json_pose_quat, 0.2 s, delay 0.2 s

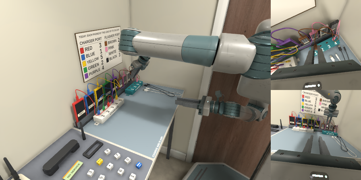R 371 133 113, 96 28 -10, 28 -96 1, 26. L 781 107 137, 56 2 -83, 2 -100 -2, 14. Base. Camera 7 815 569, 64 -61 -46, -69 -72 -1
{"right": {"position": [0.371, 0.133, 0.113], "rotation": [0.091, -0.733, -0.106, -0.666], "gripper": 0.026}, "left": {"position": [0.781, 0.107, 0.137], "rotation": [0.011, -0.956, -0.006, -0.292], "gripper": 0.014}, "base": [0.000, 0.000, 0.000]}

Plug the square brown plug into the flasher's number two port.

{"left": {"position": [0.805, 0.081, 0.095], "rotation": [0.076, -0.881, -0.148, -0.443], "gripper": 0.000}}
